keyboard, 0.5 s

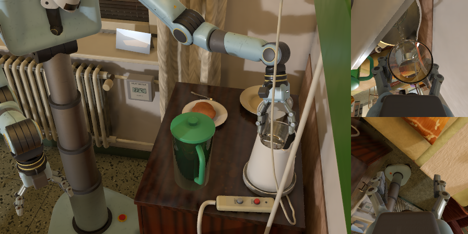R -345 833 669, 0 100 0, -83 0 -55, 104. L 296 803 905, 6 88 -47, 80 -33 -51, 76. Camera 1075, -1 64 77, 100 1 0

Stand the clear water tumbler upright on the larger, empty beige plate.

L> d3 r3 w9 i19 l9 x14
